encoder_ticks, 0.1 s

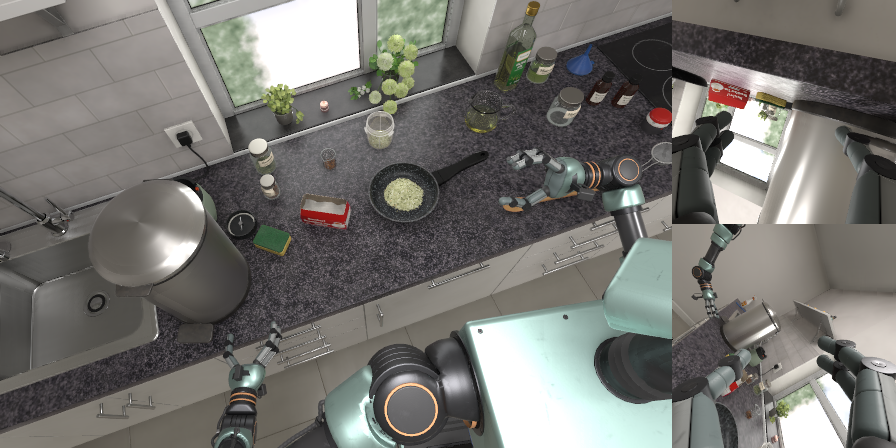R joints 7 16 108 113 -82 -42, 437 -73 354, 0 99 16, 42 -14 90, 74, tips 0 -46 145, 12 45 147, -12 45 147. L joints -62 62 84 50 49 -65, 291 555 58, 95 -9 -30, 2 97 -24, 114, tips 0 66 145, 12 -65 147, -12 -65 147. Torso joints 876. Camera 32 281 1088, 46 2 -89, -14 -99 -9
2128,2226,3277,3339,1120,1572,74,0,-46,145,12,45,147,-12,45,147,1339,2751,3004,2614,2600,1307,114,0,66,145,12,-65,147,-12,-65,147,876

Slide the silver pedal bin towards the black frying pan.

2129,2226,3277,3338,1120,1573,74,0,-46,145,12,45,147,-12,45,147,1336,2740,2905,2552,2659,1355,114,0,67,146,12,-65,146,-12,-65,147,876
